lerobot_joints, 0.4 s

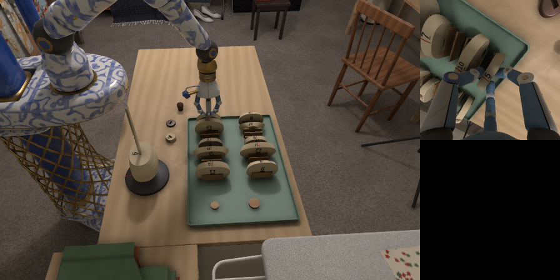R joints 14 50 15 101 -41 37 -58, 530 -70 63, -1 -20 -98, 3 98 -20, 22, tips 0 -20 147, 15 10 146, -15 10 146. Torso joints 592. Base. Camera 476 -846 803, 5 66 -75, 100 -8 0
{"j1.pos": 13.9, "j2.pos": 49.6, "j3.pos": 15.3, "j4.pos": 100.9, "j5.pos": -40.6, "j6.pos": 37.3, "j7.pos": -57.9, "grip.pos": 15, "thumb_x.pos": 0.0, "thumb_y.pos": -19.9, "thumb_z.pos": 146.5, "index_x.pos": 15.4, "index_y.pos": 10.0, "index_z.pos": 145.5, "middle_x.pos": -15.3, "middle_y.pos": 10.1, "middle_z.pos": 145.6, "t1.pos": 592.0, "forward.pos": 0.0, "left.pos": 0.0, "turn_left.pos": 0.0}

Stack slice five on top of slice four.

{"j1.pos": 14.1, "j2.pos": 49.0, "j3.pos": 15.6, "j4.pos": 101.1, "j5.pos": -40.3, "j6.pos": 37.7, "j7.pos": -58.2, "grip.pos": 13, "thumb_x.pos": 0.0, "thumb_y.pos": 11.0, "thumb_z.pos": 127.5, "index_x.pos": -17.7, "index_y.pos": -10.0, "index_z.pos": 118.9, "middle_x.pos": 17.8, "middle_y.pos": -10.4, "middle_z.pos": 119.0, "t1.pos": 592.0, "forward.pos": 0.2, "left.pos": 0.1, "turn_left.pos": 0.0}
